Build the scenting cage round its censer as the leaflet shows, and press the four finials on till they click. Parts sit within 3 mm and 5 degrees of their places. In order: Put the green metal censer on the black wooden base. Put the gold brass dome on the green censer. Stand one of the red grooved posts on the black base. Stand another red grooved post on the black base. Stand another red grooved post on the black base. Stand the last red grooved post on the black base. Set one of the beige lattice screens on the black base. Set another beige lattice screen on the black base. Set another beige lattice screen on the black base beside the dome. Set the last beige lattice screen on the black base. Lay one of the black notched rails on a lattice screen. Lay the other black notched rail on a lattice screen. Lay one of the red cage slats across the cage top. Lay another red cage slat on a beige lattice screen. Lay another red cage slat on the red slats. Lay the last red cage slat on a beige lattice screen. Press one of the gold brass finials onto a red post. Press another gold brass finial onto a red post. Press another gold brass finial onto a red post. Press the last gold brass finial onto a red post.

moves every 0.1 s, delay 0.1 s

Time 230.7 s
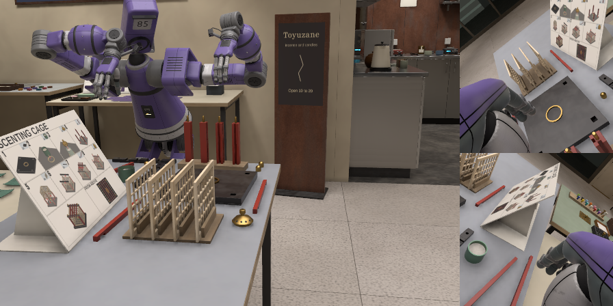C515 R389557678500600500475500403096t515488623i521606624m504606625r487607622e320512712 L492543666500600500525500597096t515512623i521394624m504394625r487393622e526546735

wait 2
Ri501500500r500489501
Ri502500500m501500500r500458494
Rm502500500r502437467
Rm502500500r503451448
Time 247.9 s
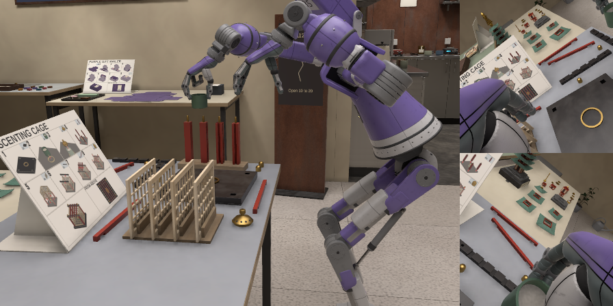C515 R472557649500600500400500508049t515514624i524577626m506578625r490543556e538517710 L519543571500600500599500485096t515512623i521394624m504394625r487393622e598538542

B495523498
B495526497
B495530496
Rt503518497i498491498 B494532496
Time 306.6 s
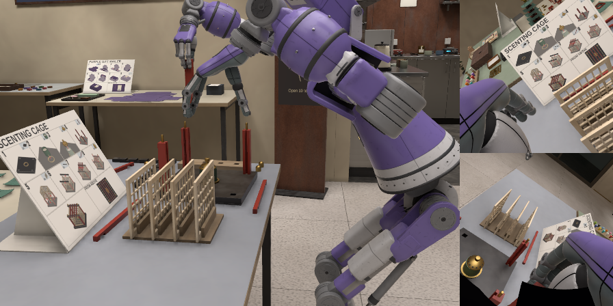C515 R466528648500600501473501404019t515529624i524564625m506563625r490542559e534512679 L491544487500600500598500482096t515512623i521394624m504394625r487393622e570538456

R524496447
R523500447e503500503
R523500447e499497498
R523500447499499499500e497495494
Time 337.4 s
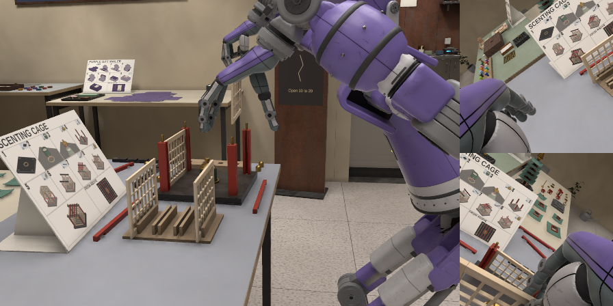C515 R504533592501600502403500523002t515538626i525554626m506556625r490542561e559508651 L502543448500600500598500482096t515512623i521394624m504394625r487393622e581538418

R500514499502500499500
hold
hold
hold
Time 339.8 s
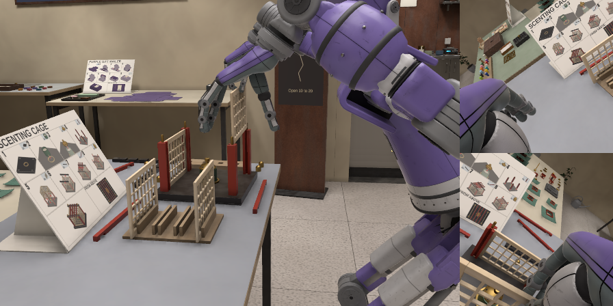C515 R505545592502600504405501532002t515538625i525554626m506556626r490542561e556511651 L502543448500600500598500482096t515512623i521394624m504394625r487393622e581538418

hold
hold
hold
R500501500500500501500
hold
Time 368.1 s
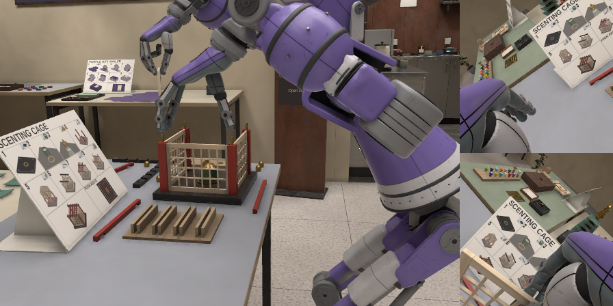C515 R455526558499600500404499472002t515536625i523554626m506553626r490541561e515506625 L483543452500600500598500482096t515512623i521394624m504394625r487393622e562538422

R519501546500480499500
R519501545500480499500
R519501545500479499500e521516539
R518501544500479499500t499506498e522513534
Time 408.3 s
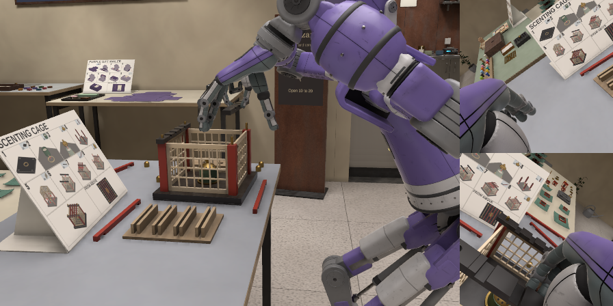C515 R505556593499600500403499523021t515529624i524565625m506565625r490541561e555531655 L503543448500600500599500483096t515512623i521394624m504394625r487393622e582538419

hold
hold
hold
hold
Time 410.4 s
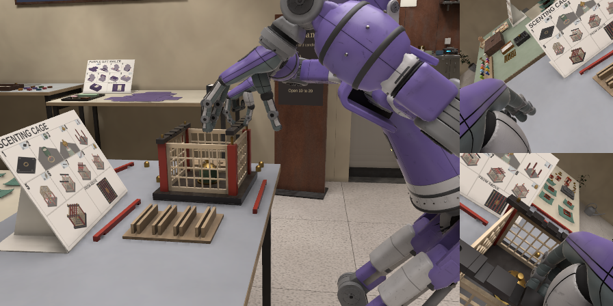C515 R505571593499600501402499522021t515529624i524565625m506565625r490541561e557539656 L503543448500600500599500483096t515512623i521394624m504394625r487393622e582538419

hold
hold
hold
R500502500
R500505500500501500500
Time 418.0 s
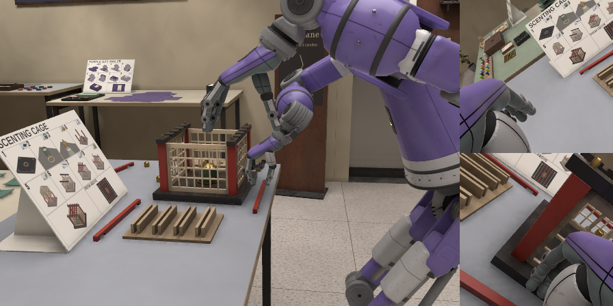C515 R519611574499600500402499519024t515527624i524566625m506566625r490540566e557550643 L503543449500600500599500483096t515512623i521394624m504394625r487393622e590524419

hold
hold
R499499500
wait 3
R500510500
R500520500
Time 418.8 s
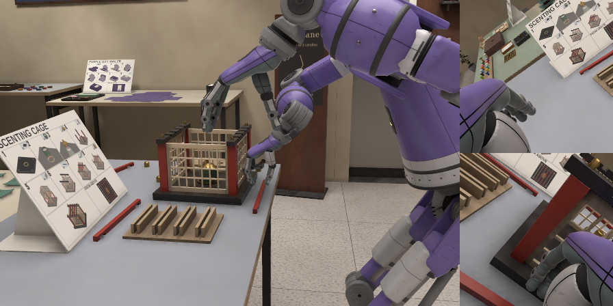C515 R519613574499600500402499519024t515527624i524566625m506566625r490540566e557550643 L503543449500600500599500483096t515512623i521394624m504394625r487393622e590524419

R501526501
R501523500t500502500i500498500m500498500
R501515500t500504500i500496500m500496500
R500506500t500504500i500496500m500496500
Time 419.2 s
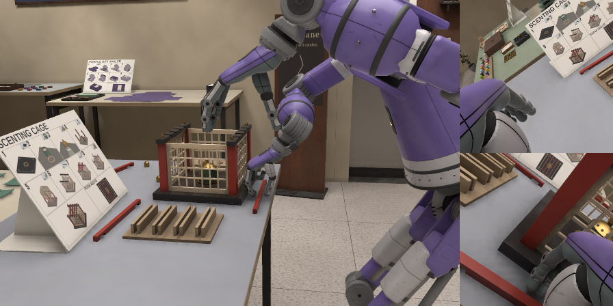C515 R519621574499600500402499519018t515530624i524563625m506563625r490540566e559555642 L503543449500600500599500483096t515512623i521394624m504394625r487393622e590524419

Rt500504500i500496500m500496500
R500501500t500503500i500496500m500496500
Rt500503500i500496500m500496500
Rt500504500i500495500m500496500
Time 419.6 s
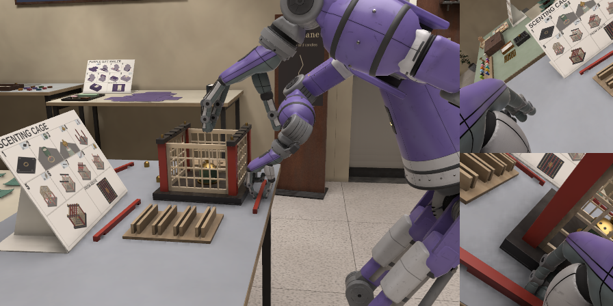C515 R519621574499600500402499519011t515533624i524559625m506559625r490540566e559555642 L503543449500600500599500483096t515512623i521394624m504394625r487393622e590524419

Rt500504500i500495500m500495500
Rt500501500i500499500m500499500
Rt500504499i499499499m500499499r500500498
Rr500500497
Rt501507498i500497499m500497499
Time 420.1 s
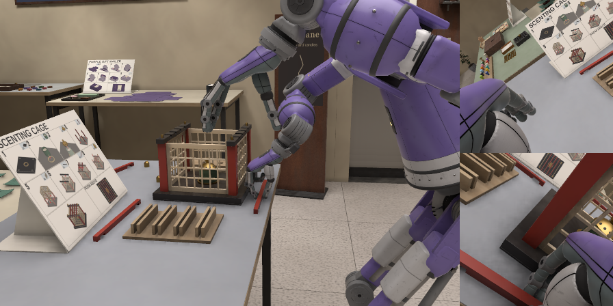C515 R519621574499600500402499519009t515533625i523558625m506558625r490540565e559555642 L503543449500600500599500483096t515512623i521394624m504394625r487393622e590524419

Rr500500497
hold
R500501500
Rr500501499
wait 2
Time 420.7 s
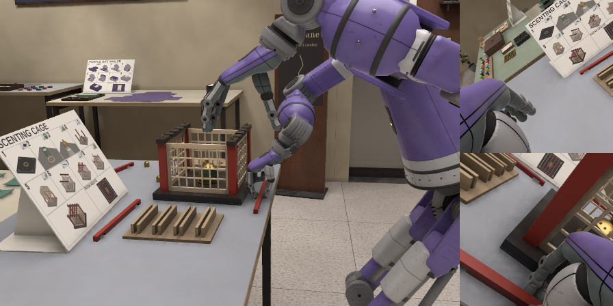C515 R519621574499600500402499519008t515534624i524557625m507557626r490541561e559555642 L503543449500600500599500483096t515512623i521394624m504394625r487393622e590524419

R500491500e496493501
R500478500
R499462500
R500454500e492481506
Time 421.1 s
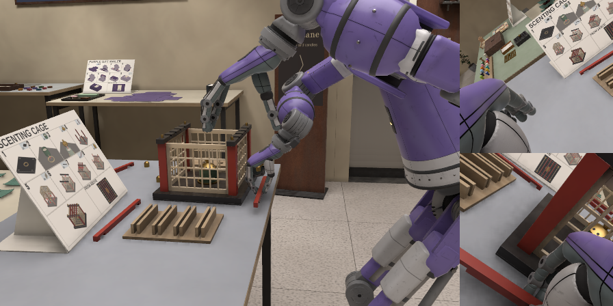C515 R519613574499600500402499519008t515534624i524557625m507558626r490541561e558551643 L503543449500600500599500483096t515512623i521394624m504394625r487393622e590524419

R499448500e489476505
R500447500e489475504
R500445500e489475502
R500447500e489475501
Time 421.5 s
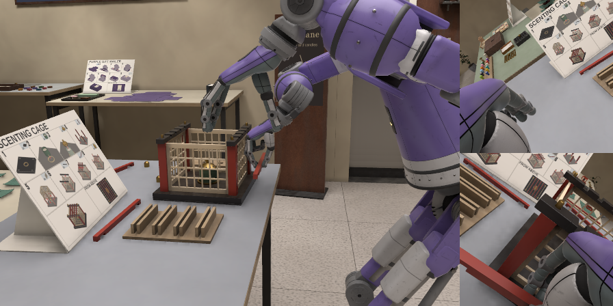C515 R519592574499600499402499519008t515534624i524557625m507558626r490541561e554541645 L503543449500600500599500483096t515512623i521394624m504394625r487393622e590524419

R498446500500499499500e489471501
R497446501500497499500
R493450503500492500500
R488456506501487500500
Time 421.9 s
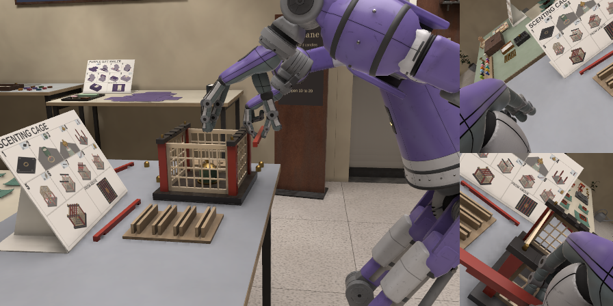C515 R518570575499600499401499513008t515534624i524557625m507558626r490541561e551530647 L503543448500600500599500483096t515512623i521394624m504394625r487393622e590524419

R484465508500483500500
R483474508500481500500
R482483508500480500500
R482488509500480500500
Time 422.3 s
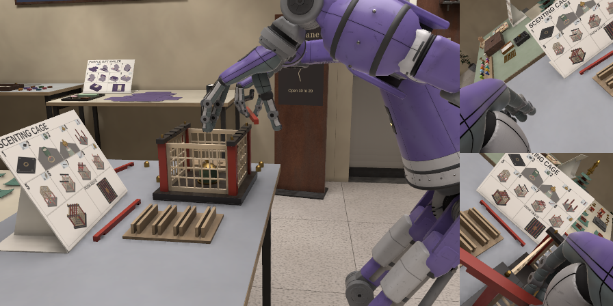C515 R511559578500600500401500488008t515534624i524557625m507558626r490541561e557523653 L503543449500600500599500483096t515512623i521394624m504394625r487393622e590524419

R481493509499480500500
R482496509499480500500e514496511
R482499509500480500500
R482499509500480501500
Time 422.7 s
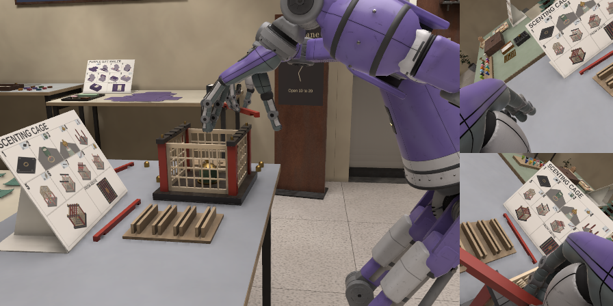C515 R503556582500600500410500457008t515534624i524557625m507558626r490541561e562521657 L503543449500600500599500483096t515512623i521394624m504394625r487393622e590524419

R482500508500479501500
R482500509500480500500
R482500509500480500500
R482500508500480500500t501505499i499496499m499496498r500500499
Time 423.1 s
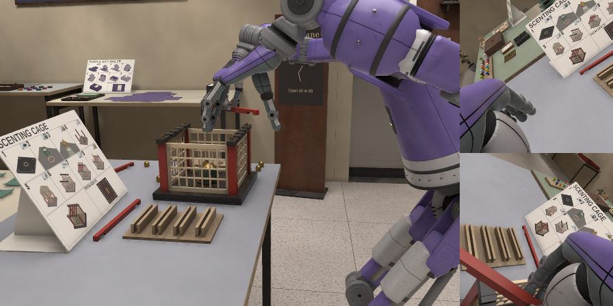C515 R495556586500600499426500433008t515534624i524557625m507558626r490541561e562522657 L503543449500600500599500483096t515512623i521394624m504394625r487393622e590524419

R482501508500480501500
R482501508500480501500
R481502509500479500500
R482503509500479500500
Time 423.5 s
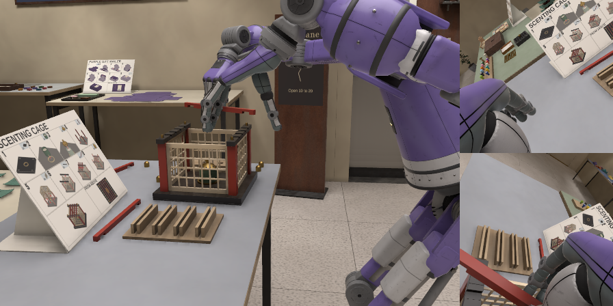C515 R488557590500600499448499415009t515533625i524557626m506557625r490541560e558524654 L503543449500600500599500483096t515512623i521394624m504394625r487393622e590524419

R482509509500480500500
R483515508500481501500
R485525507500484500500
R489532505501487500500e490510488
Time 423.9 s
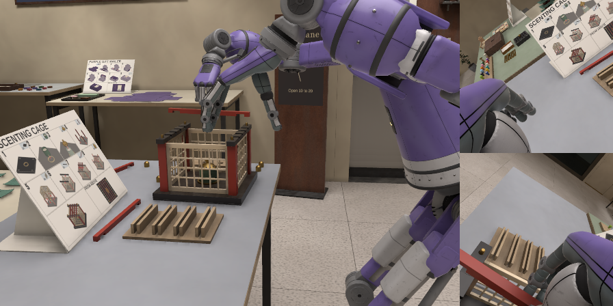C515 R482563593500600498469499405009t515533625i524557626m506557625r490541560e552527648 L503543449500600500599500483096t515512623i521394624m504394625r487393622e590524419

R494533503501492500500
R497525502
R500515501
R500506500
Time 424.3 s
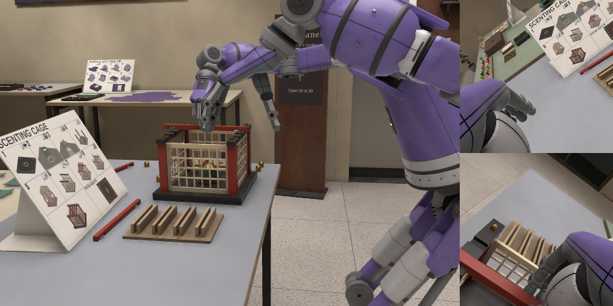C515 R481573594501600499476499403009t515533625i524557626m506557625r490541560e550531646 L503543449500600500599500483096t515512623i521394624m504394625r487393622e590524419

hold
hold
R500503499500499499500
R500505499500498499500t500506498i499498499m500498499
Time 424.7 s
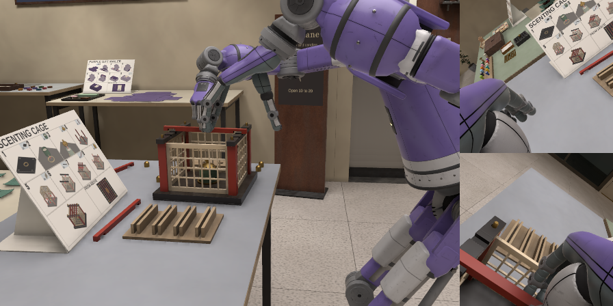C515 R480574593501600499476500403009t515533625i524557626m506557625r490541560e550531646 L503543449500600500599500483096t515512623i521394624m504394625r487393622e590524419

R500505499500498499500
hold
hold
hold
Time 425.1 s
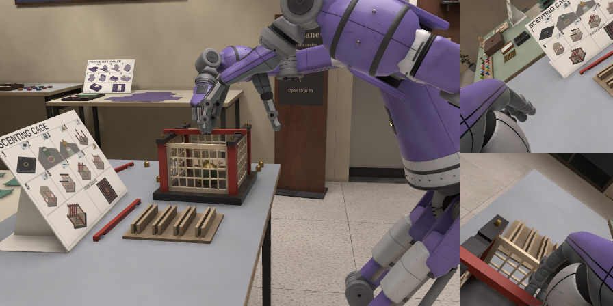C515 R480575593502600499478500403009t515533624i523557625m506557625r490541560e549532645 L503543449500600500599500483096t515512623i521394624m504394625r487393622e590524419

R501500500
R501500500499500501500
R501500500499499502500
hold
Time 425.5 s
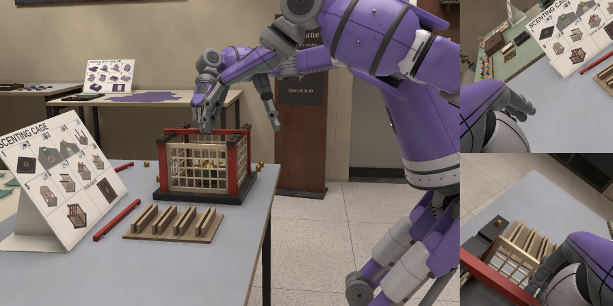C515 R481575593500600498479498402009t515534624i523557625m506557625r490541560e550532645 L503543449500600500599500483096t515512623i521394624m504394625r487393622e590524419

hold
R500500500499500500500
hold
hold
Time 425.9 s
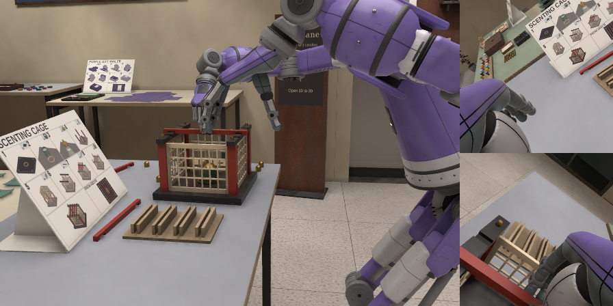C515 R481575593500600498479498402009t515534624i523557625m506557625r490541560e550533646 L503543449500600500599500483096t515512623i521394624m504394625r487393622e590524419

R500500500
R500501500501500500500
R500503500
R500505500
R500507500
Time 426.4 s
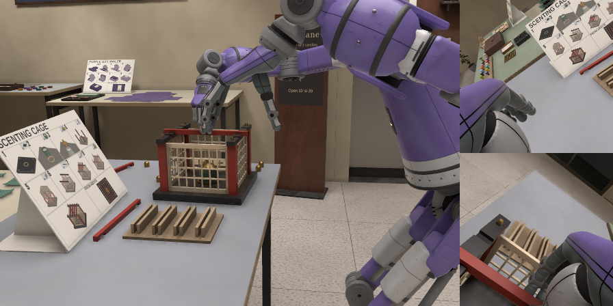C515 R481577593500600498479498402009t515534624i523557625m506557625r490541560e550533645 L503543449500600500599500483096t515512623i521394624m504394625r487393622e590524419

R500506500
R500504500
hold
hold
Rt500503500i500498500m500499500
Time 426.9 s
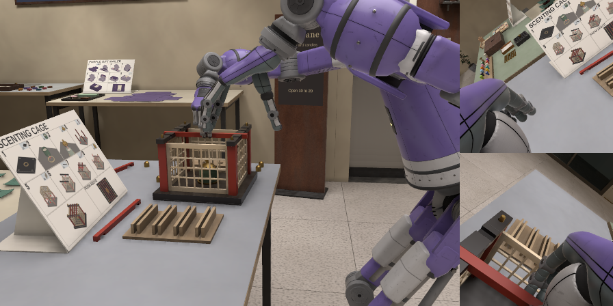C515 R481578593500600498479498402010t515533625i524558626m506557626r490541560e551534645 L503543449500600500599500483096t515512623i521394624m504394625r487393622e590524419

Rt500500501i500500501m500500501
Rt500499500i500501500m500501500
Rt500499499i500502499m500502499
R500500500t500498499i500503499m500503499
Rt500497500i500503500m500503500
Rt500495500i500507500m500507500r500499502
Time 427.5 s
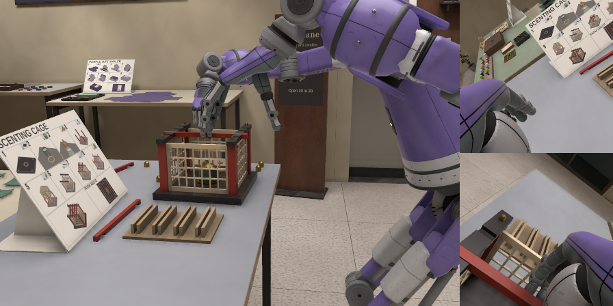C515 R481578593500600498479499402016t515530624i524561625m506561625r490541560e551534645 L503543449500600500599500483096t515512623i521394624m504394625r487393622e590524419

Rt500497500r500499504
Rm500504500r500499504
Rr500500503
hold
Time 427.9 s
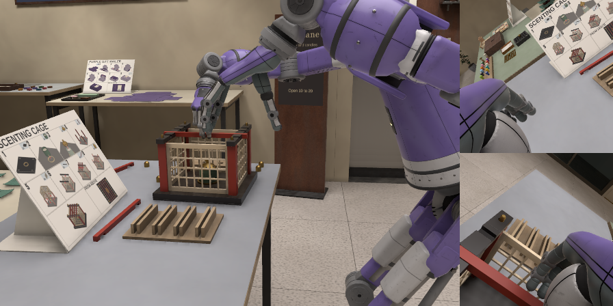C515 R481578593500600498479498402023t515528624i524566625m506566625r490540565e551534645 L503543449500600500599500483096t515512623i521394624m504394625r487393622e590524419

Rr500500501
R500496500
R500490500
R500483500
R500477500
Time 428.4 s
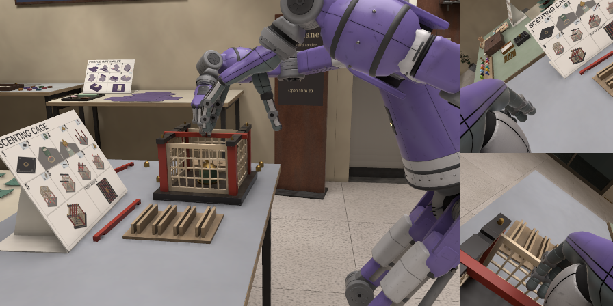C515 R481574593500600498479498402024t515527624i524566625m506566625r490540565e550532646 L503543449500600500599500483096t515512623i521394624m504394625r487393622e590524419

R500476500501500500500
R499478500e497486500
R500486500
R500494500
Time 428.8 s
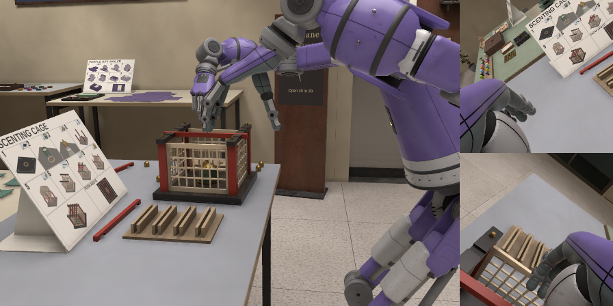C515 R481566593500600499479499402024t515527624i524566625m506566625r490540565e550527646 L503543449500600500599500483096t515512623i521394624m504394625r487393622e590524419

hold
hold
B503499500
B510498500
B520496500
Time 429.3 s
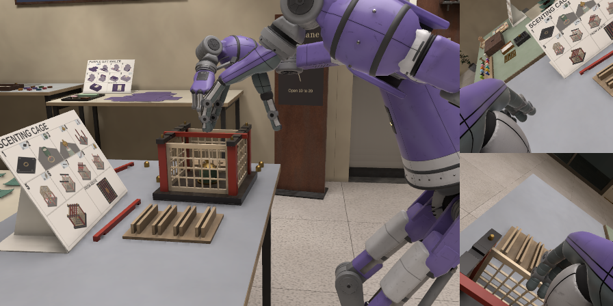C515 R480565594500600499479499402024t515527624i524566625m506566625r490540565e548528646 L502543449500600500599500483096t515512623i521394624m504394625r487393622e589524419

B532494500
B542491500
B551490500
B557488500
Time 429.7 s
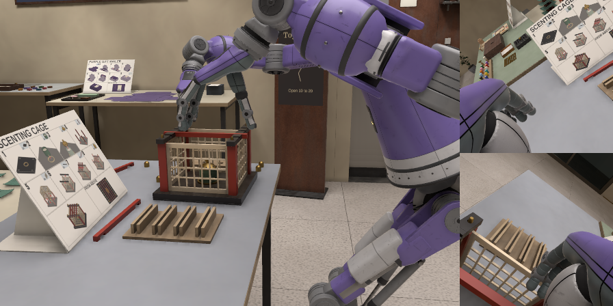C515 R462566601500600499479499402024t515527624i524566625m506566625r490540565e533528652 L484543456500600500599500483096t515512623i521394624m504394625r487393622e574524425

B563487500
B568486501
B570486501
B569486500
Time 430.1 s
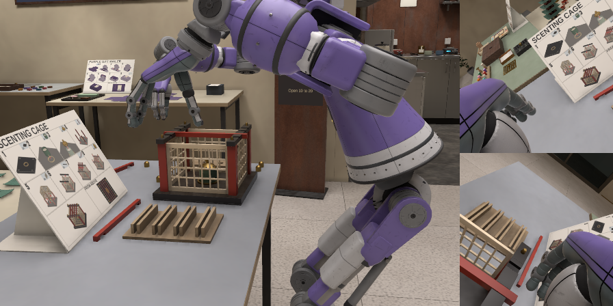C515 R435566611500600499479499402024t515527624i524566625m506566625r490540565e507528662 L457544466500600500599500483096t515512623i521394624m504394625r487393622e549524435

B569486500
B564487500
B560488500
B553489500
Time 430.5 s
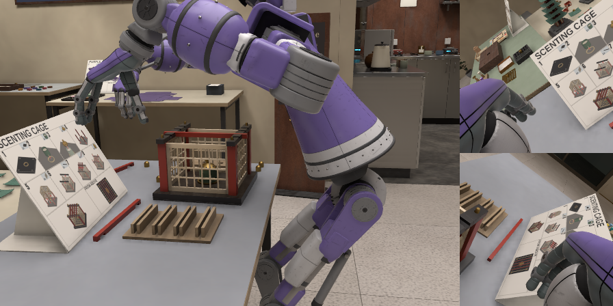C515 R410566621500600499479499402024t515527624i524566625m506566625r490540565e482528672 L432544476500600500599500483096t515512623i521394624m504394625r487393622e523524445

B546491500
B536493500
B526495500
B514497500
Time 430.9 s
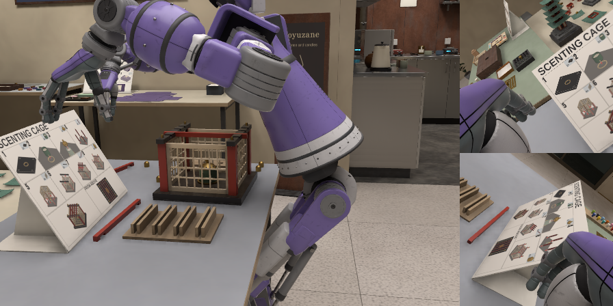C515 R397566625500600499479499402024t515527624i524566625m506566625r490540565e466528678 L419544481500600500599500483096t515512623i521394624m504394625r487393622e508524451

hold
hold
hold
hold
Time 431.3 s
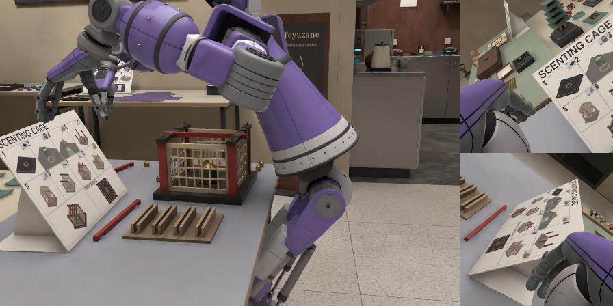C515 R397565625500600499479499402024t515527624i524566625m506566625r490540565e465528678 L419543481500600500599500483096t515512623i521394624m504394625r487393622e507524451

hold
hold
hold
R498504501500504500500
R494508502500508500500
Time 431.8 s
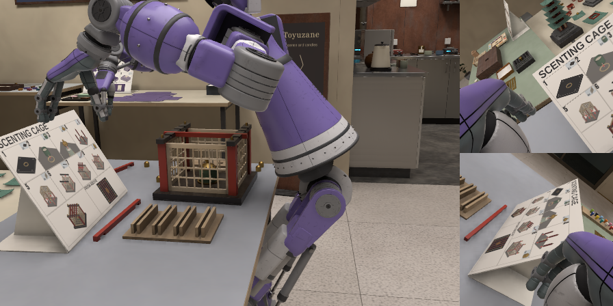C515 R397566626500600499479499402024t515527624i524566625m506566625r490540565e466528678 L419543481500600500599500483096t515512623i521394624m504394625r487393622e507524451

R491514503500513500500
R489517504500517500500
R488519504500519500500
R487520505500520500500
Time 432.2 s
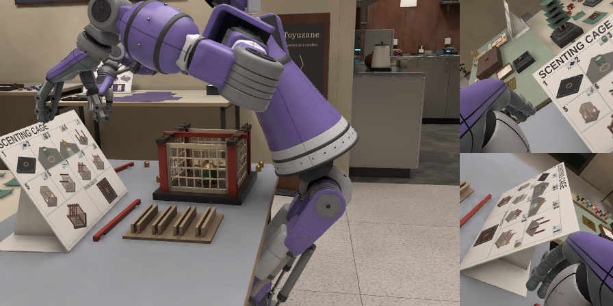C515 R392573627500600500456500410024t515527624i524566625m506566625r490540565e467530679 L419543481500600500599500483096t515512623i521394624m504394625r487393622e507524451

R486520505500520500500
R486521505500521501500
R486521505500521501500
R486520505500520500500e500503499
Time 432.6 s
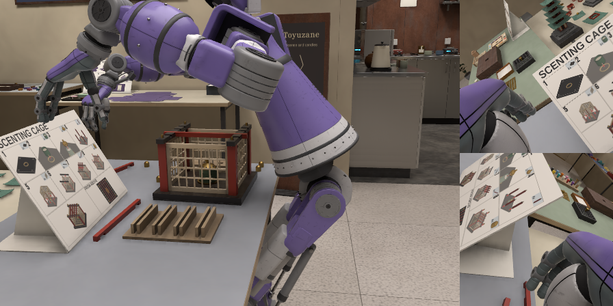C515 R387581630500600500432500427024t515527624i524566625m506566625r490540565e468533680 L419543481500600500599500483096t515512623i521394624m504394625r487393622e507524451

R486521504500520500500
R487520504500520501500
R487520505500520501500
R486521505501520500500
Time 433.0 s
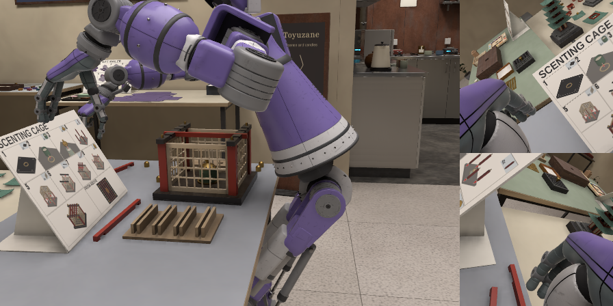C515 R382588631500600499416499446024t515527624i524566625m506566625r490540565e467535678 L419543481500600500599500483096t515512623i521394624m504394625r487393622e507524451

R486521504501520500500
R486520504500520500500
R487520505500520500500
R487521505500520500500
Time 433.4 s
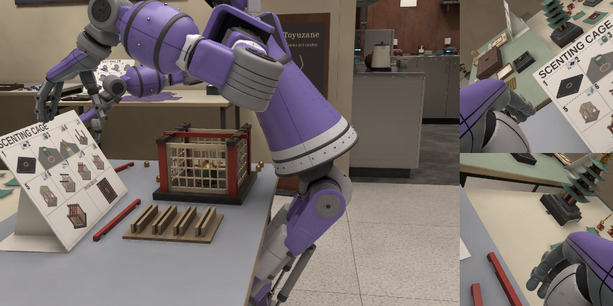C515 R375598634501600499403500475024t515527624i524566625m506566625r490540565e465539674 L419543481500600500599500483096t515512623i521394624m504394625r487393622e507524451

R486521504501521501500
R486520505501520501500
R487519504501520500500e490507481
R488519504500519500500
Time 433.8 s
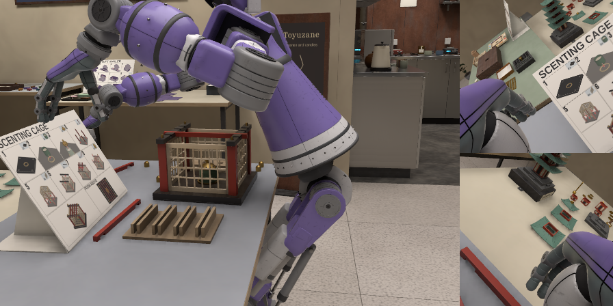C515 R370606636500600500400500504024t515527624i524566625m506566625r490540565e461543667 L419543481500600500599500483096t515512623i521394624m504394625r487393622e507524451

R490515503500515501500
R494511503500510500500
R496505501501505500500
hold
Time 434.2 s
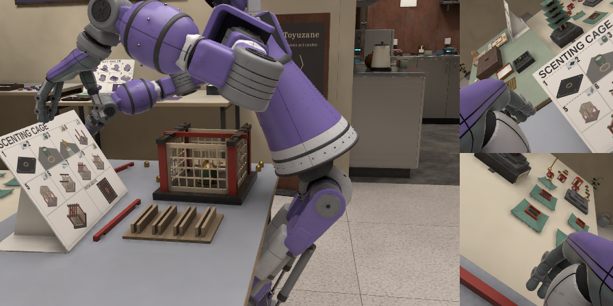C515 R367611637500600500402501519024t515527624i524566625m506566625r490540565e458545661 L419543481500600500599500483096t515512623i521394624m504394625r487393622e507524451

hold
hold
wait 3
R500499500
hold
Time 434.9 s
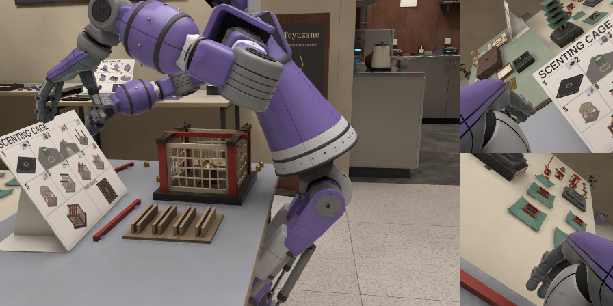C515 R367611637500600500402500520024t515527624i524566625m506566625r490540565e458545661 L419543481500600500599500483096t515512623i521394624m504394625r487393622e507524451

hold
hold
R501510500
R501520500
R501525500500501500500
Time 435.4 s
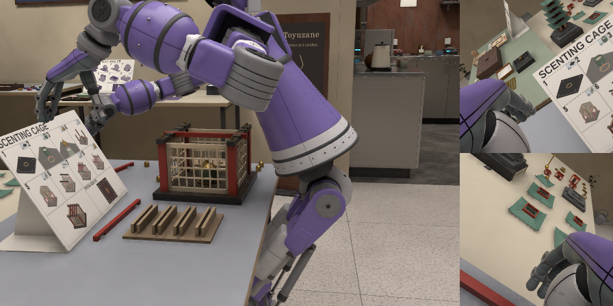C515 R367615637500600500402500520024t515527624i524566625m506566625r490540565e458547660 L419543481500600500599500483096t515512623i521394624m504394625r487393622e507524451

R500522500t500503500i500498500m500498500
R500515500t500505500i500496500m500496500
R500507501i500496500
Rt500504500i500496500m500496500
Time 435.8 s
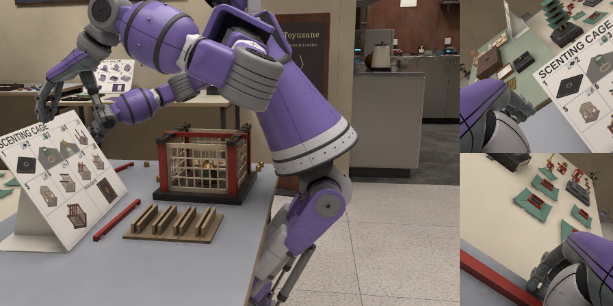C515 R367621637500600500402500521016t515532624i524563625m506563625r490540565e458550657 L419543481500600500599500483096t515512623i521394624m504394625r487393622e507524451

Rt500504500i500496500m500496500
Rt500504500i500496500m500496500
Rt500504500i500495500m500496500
Rt500501500i500499500m501500500
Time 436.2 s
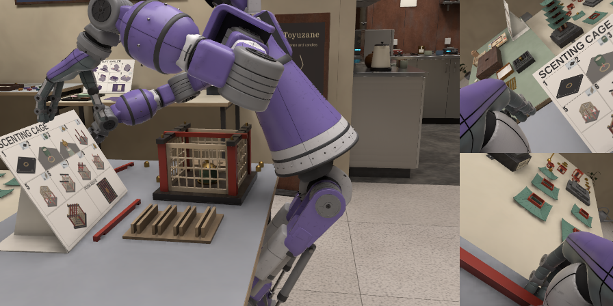C515 R367621637500600500402500520010t515534625i524559625m506559625r490540565e458550657 L419543481500600500599500483096t515512623i521394624m504394625r487393622e507524451

Rt500505498i500499499m500499499r500500499
Rr500501498
Rt501506498i499497499m500497499r500500497
R500499500t501505499r500500497
